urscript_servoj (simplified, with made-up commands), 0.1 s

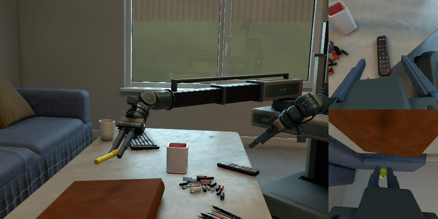R joints 0 213 235 38 -43 133, 1075 -70 614, 74 42 -53, -50 87 0, 15. L joints 2 6 21 46 -84 -85, 507 15 577, 12 -71 -69, -99 -17 0, 80. Torso joints 253. Camera 1614 821 928, -62 -77 -17, -78 63 2
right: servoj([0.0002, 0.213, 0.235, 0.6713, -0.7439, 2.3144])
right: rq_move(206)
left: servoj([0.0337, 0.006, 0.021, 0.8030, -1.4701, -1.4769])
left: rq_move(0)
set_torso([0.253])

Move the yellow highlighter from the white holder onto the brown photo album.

right: servoj([0.0015, 0.212, 0.234, 0.6881, -0.7351, 2.3014])
right: rq_move(225)
left: servoj([0.0411, 0.005, 0.021, 0.8203, -1.4741, -1.4836])
set_torso([0.225])
